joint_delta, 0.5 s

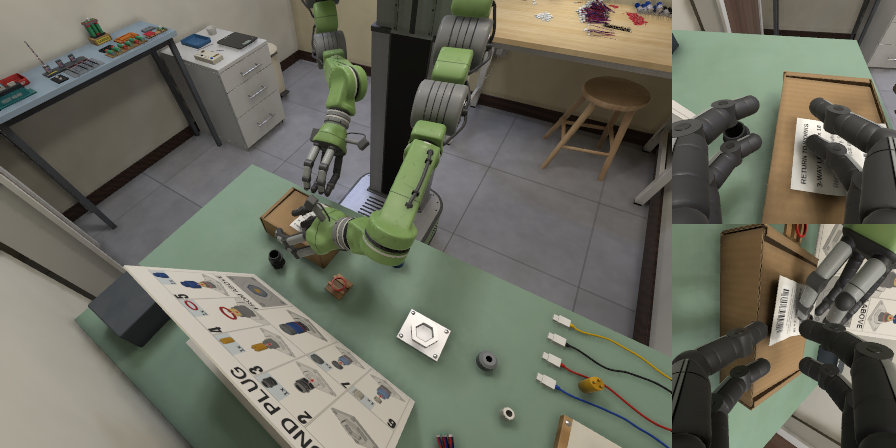R joints -43 -40 65 80 -11 -70 56, 502 45 103, 80 15 -58, 57 11 82, 25, tips 18 -20 146, 18 20 147, -18 21 147, -18 -21 147. L joints 9 25 35 28 100 -116 34, 621 61 90, 3 -88 -47, -100 -4 1, 40, tips 18 28 147, 18 -28 147, -18 -28 146, -18 28 146. Torso joints 657. Base. Camera 876 396 626, -46 -39 -80, -55 83 -8

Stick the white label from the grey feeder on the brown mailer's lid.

R596428549583590477458499t500500500i500500500m500500500r500500500 L531376608569548420575501t500500500i500499501m500500500r500500501 B500500500
